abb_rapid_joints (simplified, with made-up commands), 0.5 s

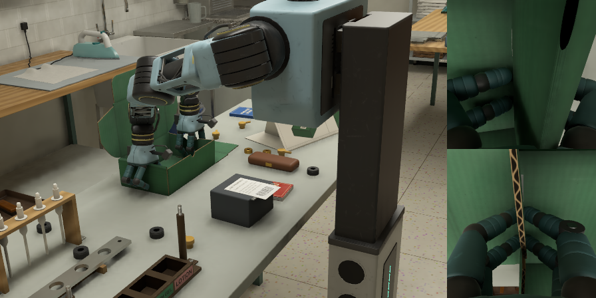R joints 74 40 -104 79 82 -64 -48, 504 -229 20, 0 0 -100, -1 100 0, 0, tips 18 -5 130, 19 8 131, -19 7 128, -19 -5 127. L joints 74 -11 -122 38 -81 69 142, 504 12 -1, -4 16 -99, -2 99 16, 14, tips 19 13 106, 19 -17 106, -19 -18 108, -19 9 106. Torso joints 818. Base. Camera -419 1114 662, 48 -80 -36, -86 -50 -4
T_ROB_R: MoveAbsJ [74.1,40.1,-104.4,79.2,81.7,-63.6,-48.1], v10, fine, tool0;
T_ROB_R: g_MoveTo 0.0;
T_ROB_R: Set_thumb [18.3,-4.6,130.1];
T_ROB_R: Set_index [18.6,7.6,130.5];
T_ROB_R: Set_middle [-18.6,7.4,127.5];
T_ROB_R: Set_ring [-18.6,-5.3,127.2];
T_ROB_L: MoveAbsJ [74.2,-10.6,-121.9,37.8,-80.6,68.8,142.4], v10, fine, tool0;
T_ROB_L: g_MoveTo 13.6;
T_ROB_L: Set_thumb [18.7,13.2,106.1];
T_ROB_L: Set_index [18.6,-16.6,106.2];
T_ROB_L: Set_middle [-18.6,-17.6,107.7];
T_ROB_L: Set_ring [-18.6,9.1,105.6];
Set_torso [818.1];
Set_base [0.0,0.0,0.0];

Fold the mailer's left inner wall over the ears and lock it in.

T_ROB_R: MoveAbsJ [74.1,40.1,-104.3,79.2,81.7,-63.6,-48.2], v10, fine, tool0;
T_ROB_R: Set_thumb [18.5,19.2,114.8];
T_ROB_R: Set_index [19.6,-27.4,104.5];
T_ROB_R: Set_middle [-17.6,-19.6,109.5];
T_ROB_R: Set_ring [-18.1,21.3,108.7];
T_ROB_L: MoveAbsJ [74.3,-10.7,-121.9,37.7,-80.7,68.8,142.4], v10, fine, tool0;
T_ROB_L: g_MoveTo 14.2;
T_ROB_L: Set_thumb [18.7,12.4,105.6];
T_ROB_L: Set_index [18.6,-17.2,107.2];
T_ROB_L: Set_ring [-18.6,3.5,104.0];
